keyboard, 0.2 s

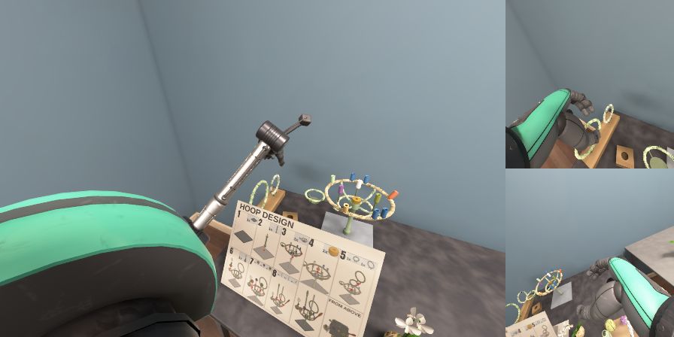R 475 167 -22, -40 55 74, 88 0 48, 60, tips 15 9 124, 24 85 125, 7 85 125, -10 40 66, -21 39 60. L 74 297 574, 31 89 34, 38 21 -90, 36, tips 15 -22 124, 24 -73 125, 7 -72 125, -10 -40 66, -21 -39 59. Base. Head 48 28. Camera 664, -3 50 87, 100 5 0

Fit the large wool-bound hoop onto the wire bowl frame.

L> a22 f20 w4 k2 q8 l2
